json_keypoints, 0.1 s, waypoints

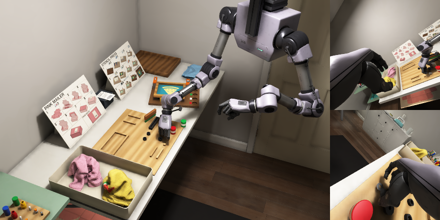R 495 -202 42, 0 0 -100, 70 71 0, 19, tips 16 23 109, 23 70 110, 5 43 74, -11 40 66, -27 38 59. L 434 181 411, 35 -41 -84, -54 65 -54, 40, tips 15 -19 124, 23 -74 126, 5 -74 125, -11 -40 66, -27 -38 59. Base. Camera 1511 1119 1450, -49 -65 -59, -80 60 1
{"right": {"points": [494.6, -202.2, 161.9, 481.2, -215.6, 41.8, 508.3, -188.0, 41.9], "thumb": [15.5, 23.2, 108.6], "index": [23.0, 70.2, 110.0], "middle": [5.0, 43.5, 74.1], "ring": [-11.3, 40.2, 65.8], "little": [-27.1, 37.6, 59.4]}, "left": {"points": [392.3, 230.1, 512.5, 417.4, 200.4, 395.1, 450.1, 161.3, 427.4], "thumb": [15.2, -18.9, 124.2], "index": [23.0, -74.5, 125.5], "middle": [5.0, -74.2, 125.2], "ring": [-11.3, -39.9, 66.2], "little": [-27.0, -37.5, 59.3]}, "base": [0.0, 0.0, 0.000]}

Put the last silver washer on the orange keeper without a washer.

{"right": {"points": [494.9, -201.9, 143.9, 481.2, -215.6, 23.9, 508.4, -188.0, 23.9], "thumb": [15.6, 23.0, 108.6], "index": [22.7, 70.3, 109.9], "middle": [5.0, 43.5, 74.2], "ring": [-11.4, 40.2, 65.9], "little": [-27.1, 37.6, 59.5]}, "left": {"points": [392.3, 230.1, 512.6, 417.4, 200.2, 395.2, 449.9, 161.4, 427.4], "thumb": [15.2, -19.7, 124.5], "index": [23.4, -73.8, 125.6], "middle": [5.0, -74.0, 125.2], "ring": [-11.5, -40.2, 66.0], "little": [-27.3, -37.7, 59.0]}, "base": [-0.2, -0.3, 0.000]}
